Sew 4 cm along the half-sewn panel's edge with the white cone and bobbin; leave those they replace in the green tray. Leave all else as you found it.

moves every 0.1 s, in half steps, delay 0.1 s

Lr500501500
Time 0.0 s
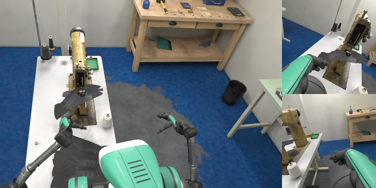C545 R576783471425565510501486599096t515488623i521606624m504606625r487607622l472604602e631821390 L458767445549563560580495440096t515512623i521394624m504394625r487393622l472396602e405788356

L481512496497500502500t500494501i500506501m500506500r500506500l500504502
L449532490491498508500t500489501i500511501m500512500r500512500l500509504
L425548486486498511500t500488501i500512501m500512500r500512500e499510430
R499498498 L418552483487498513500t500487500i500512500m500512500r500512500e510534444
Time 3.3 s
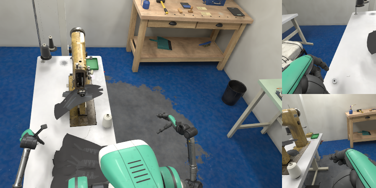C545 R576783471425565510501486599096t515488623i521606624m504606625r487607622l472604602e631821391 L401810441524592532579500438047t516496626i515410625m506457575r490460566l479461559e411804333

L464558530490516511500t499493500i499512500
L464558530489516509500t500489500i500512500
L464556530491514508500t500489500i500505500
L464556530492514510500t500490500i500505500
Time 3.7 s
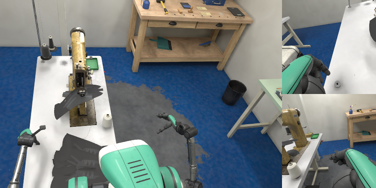C545 R576783471425565510501486599096t515488623i521606624m504606625r487607622l472604602e631821391 L394823447521595522571500430034t515490625i515424625m506457575r490460566l479461559e408799337

L476540522495510508500t500491500i500504500
L490518511498506504500t501497499i501508499m500500499r500500499
Lt500501500i500501500m500499500
Lt500497500i500501500
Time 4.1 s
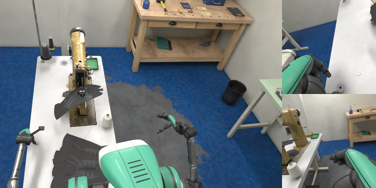C545 R576783471425565510501486599096t515488623i521606624m504606625r487607622l472604602e631821391 L389831451518597516566500425020t515479624i515430625m506457574r490460566l479461559e408799341

L500500500t501487498i501511498m500500499r500500499l500500499
L504506502t500497500i499500500m500500501r500500501l500500501
L511516507t500500501i500498500m500500501r500500501
L514522508t499504501i499493501m500500501l500500501
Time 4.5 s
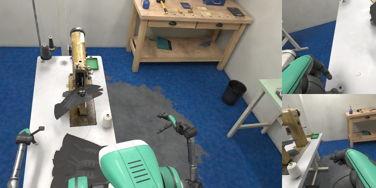C545 R576783471425565510501486599096t515488623i521606624m504606625r487607622l472604602e631821391 L390831451518597516565500424010t516472623i516437624m506457574r490460565l479461559e408799341

L510524505
L506524501
L503524501
L500516500
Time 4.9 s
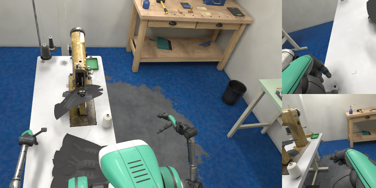C545 R576783471425565510501486599096t515488623i521606624m504606625r487607622l472604602e631821391 L392836452518597516565500424017t515476624i515430625m506456575r490460567l479461560e409801342

L500508500
hold
hold
hold
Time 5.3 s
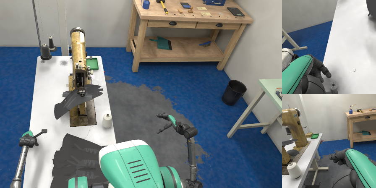C545 R576783471425565510501486599096t515488623i521606624m504606625r487607622l472604602e631821391 L392839452518597516565500424018t515476624i515430625m506456575r490460567l479461560e409802342

L500500500
L500504500
L500506500
L500506500
L500506500
L500506500
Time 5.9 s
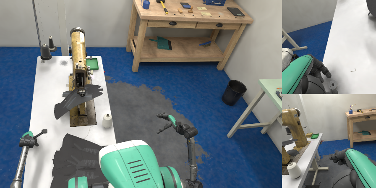C545 R576783471425565510501486599096t515488623i521606624m504606625r487607622l472604602e631821391 L392840452518597516565500424018t515476624i515430625m506456575r490460567l479461560e409803342

L499508498
L499506498
L500506500
L500500500
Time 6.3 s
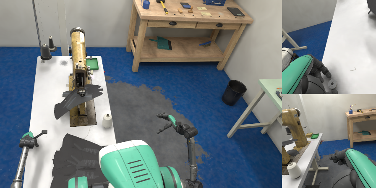C545 R576783471425565510501486599096t515488623i521606624m504606625r487607622l472604602e631821391 L392841452518597516565500424018t515476624i515430625m506456575r490460567l479461560e410803341

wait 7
L500498500
hold
hold
hold
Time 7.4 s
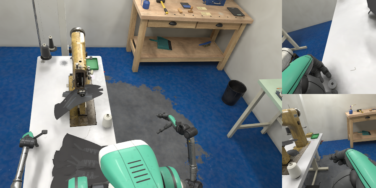C545 R576783471425565510501486599096t515488623i521606624m504606625r487607622l472604602e631821391 L392841452518597516565500424018t515476624i515430625m506456575r490460567l479461560e410803342

L502500499t500497500i500503500
L503500498t500494500i500505500
L504498500i500505500
L504498500t500495500i500505500
Lt500496500i500505500
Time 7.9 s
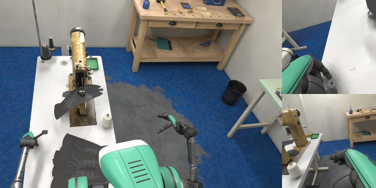C545 R576783471425565510501486599096t515488623i521606624m504606625r487607622l472604602e631821391 L392841452518597516565500424010t515471624i515435625m506457575r490460567l479461560e410803341

Lt500496500i500505500
Lt500497499i500504499m500500499r500500499l500500499
Lt501493497i502508497m500500497r500500497l500500497
Lt501492497l501500497
